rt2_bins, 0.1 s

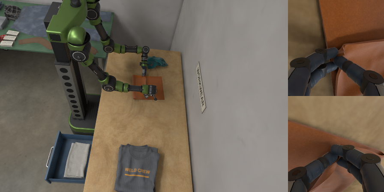R 580 -131 832, -34 19 -92, -78 -60 16, 0, tips 0 -6 145, 12 0 145, -12 7 147. L 547 121 833, 8 -33 -94, -13 -94 32, 0, tips 0 4 145, 12 -5 147, -12 -4 146. Base. Camera 425 -1239 2432, 7 57 -82, 99 3 10

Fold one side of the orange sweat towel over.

0 128 128 128 128 128 128 255 128 121 130 128 134 129 128 134 129 128 128 128 128 128 128 255 128 138 133 128 119 132 128 120 131 128 128 128
